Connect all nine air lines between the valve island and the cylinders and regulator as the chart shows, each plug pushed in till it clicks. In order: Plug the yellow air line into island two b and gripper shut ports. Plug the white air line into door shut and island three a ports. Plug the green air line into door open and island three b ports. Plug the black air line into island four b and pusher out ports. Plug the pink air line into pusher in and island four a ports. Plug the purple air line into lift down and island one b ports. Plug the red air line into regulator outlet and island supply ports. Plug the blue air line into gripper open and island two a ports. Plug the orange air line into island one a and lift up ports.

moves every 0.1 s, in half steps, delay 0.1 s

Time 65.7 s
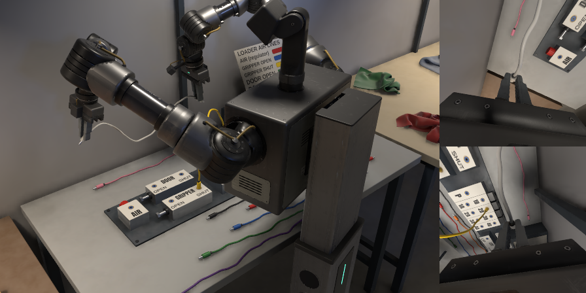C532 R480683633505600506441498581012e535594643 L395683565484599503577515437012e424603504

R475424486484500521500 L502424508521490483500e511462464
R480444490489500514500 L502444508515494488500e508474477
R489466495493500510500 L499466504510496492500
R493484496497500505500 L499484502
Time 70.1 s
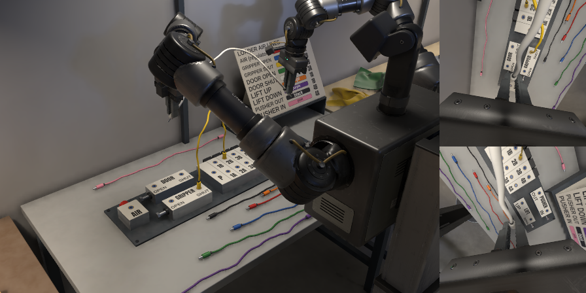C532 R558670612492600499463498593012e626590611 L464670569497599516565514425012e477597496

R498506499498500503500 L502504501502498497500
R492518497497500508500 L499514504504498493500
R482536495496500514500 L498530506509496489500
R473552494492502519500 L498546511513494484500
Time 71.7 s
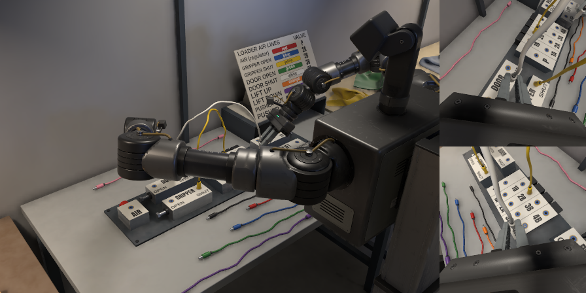C532 R537722606435573478467500595012e639647633 L464722576535573559585501448012e454650476

R496514499498500506500 L500514500
R500504500
hold
hold
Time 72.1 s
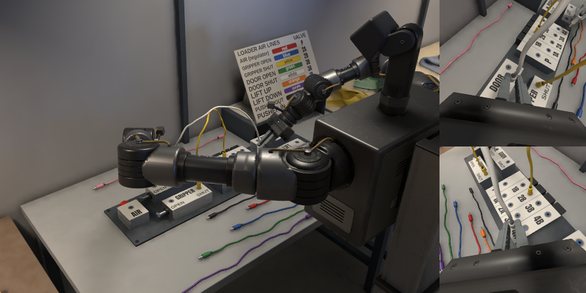C532 R536724606433571477468500595012e640650633 L464724576536571560586500448012e454652476

hold
R494502498 L501502506501500498500
R487504498 L504504512
R478510497 L509510523
R472514499 L511512531
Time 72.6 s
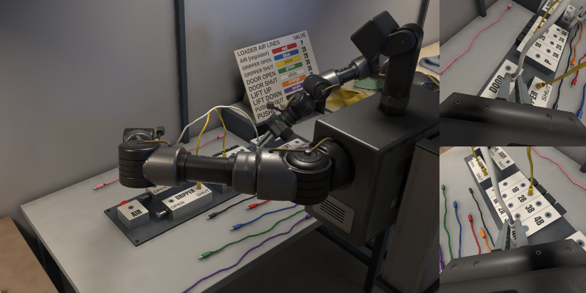C532 R535725606433571477467500595012e637651633 L464725578537571560586500448012e455653478

R466518497 L512516536502500501500
R465518499e461510494 L511520538
R468520498e464510493 L511522534
R477522499 L508522524
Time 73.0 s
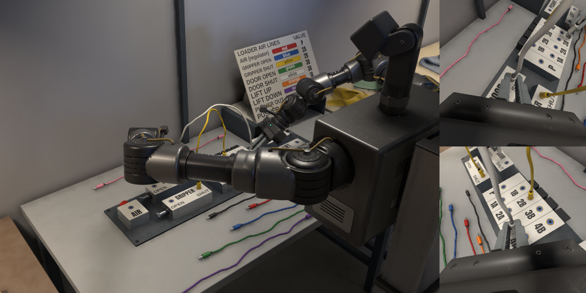C532 R528728606433571477467500595012e630653631 L467728585537570561586500448012e457657485

R488522500 L503522514
R497522498 L504524505
R500518500 L500520500
R501518498 L500516500
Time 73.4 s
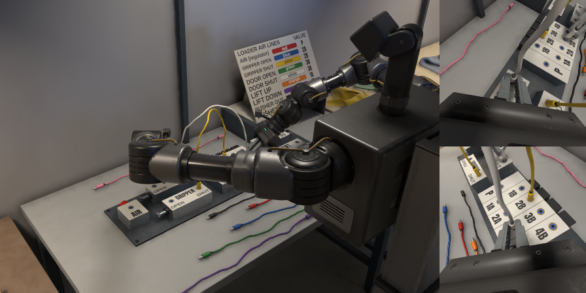C532 R525732606433570477468500595012e628656631 L467732588537570561586500448012e458659488

R501518498498500499500 L500520500
R501516498
L500510500
hold
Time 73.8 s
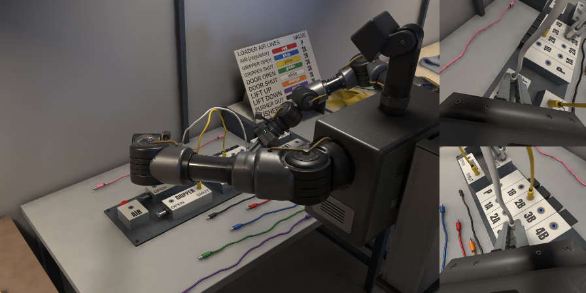C532 R525734606432570477468500595012e628657631 L467734588536570561586501449012e458660488

hold
R501516498 L500516500
R501524498 L500522500
R501528498 L502528501
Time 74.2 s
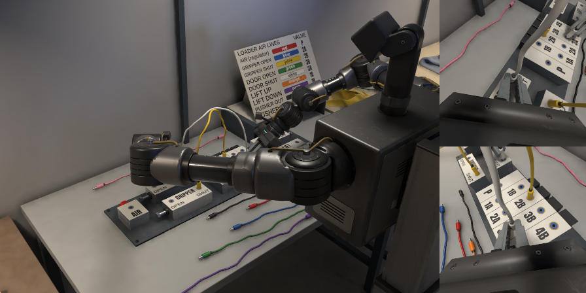C532 R525734606432570478468499595012e628658630 L467735588536570562586501448012e458661488

R501530498 L502530501
R501528498 L502526501
hold
R501520498 L502518501
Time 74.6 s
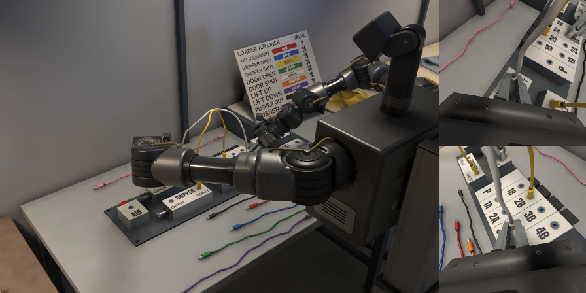C532 R525735606431569478468499595012e628659630 L467736588536569563586502449012e459662488

R501510498 L502508501
R501504498 L502502501
R501498498 L501496498
R501500498 L501498498
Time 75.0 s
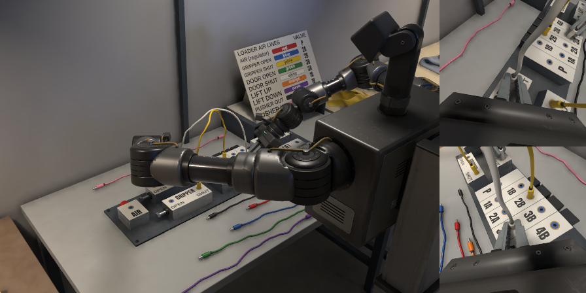C532 R525735606432570477468500595012e628658631 L467736588536570561586501449012e458661488

R501504498 L501502498
hold
hold
hold
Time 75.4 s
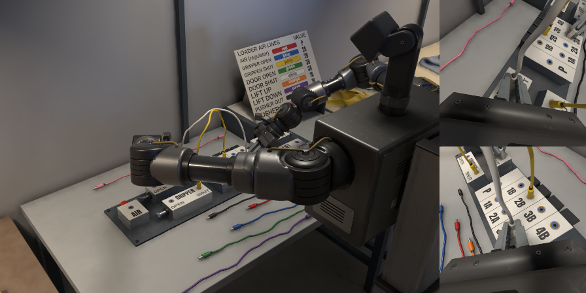C532 R525735606432570477468500595012e628658630 L467736588536570561586501449012e458661488

R500500500500500500500
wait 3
R500500500500500500514 L501504498498502499515
L501504498498502499514
hold
L502500501
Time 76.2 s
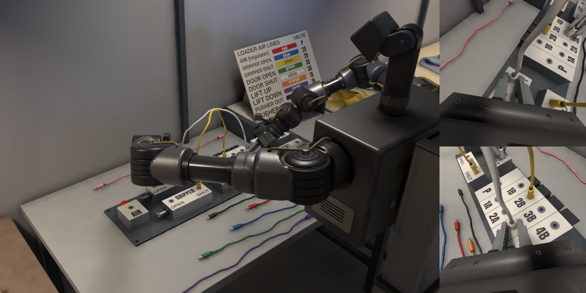C532 R525735606432570477468500595026e628658630 L467736587537570561585500448026e459661488

R504498501 L498494499
R512492503 L494486491
R524482504499500497500 L490476479499500502500
R535466501502498494500 L489464466497500505500
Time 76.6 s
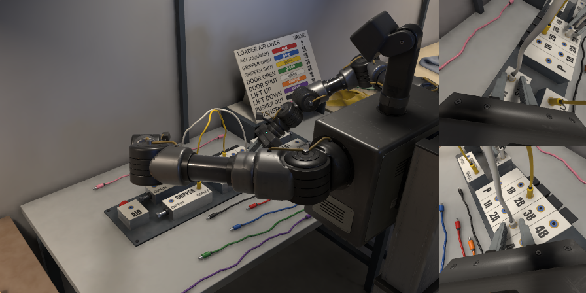C532 R527734606433571477468500595026e630657631 L466734586537571560585500448026e458659486

R547454497506498487500 L490456453492502509500
R555452488510498480500 L498454441486506515500
R559456479512496474500 L508458433481508519500
R561464468514496468500 L517466430476508522500
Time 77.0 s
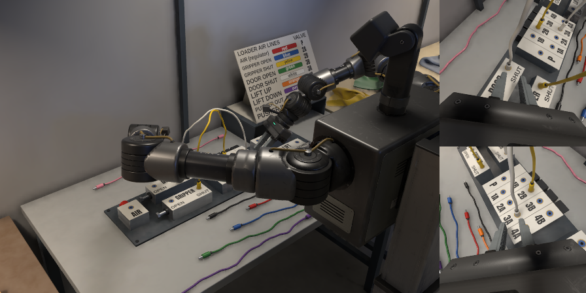C532 R538725605442579481466498594026e634645632 L466725575532579553584503445026e455649479

R563476462515496462500 L524476430472508525500
R566484457516494460500e451420480 L527486429470510528500
R569490457519494460500 L528494428471510529500
R569492457518494462500 L529500426471510529500
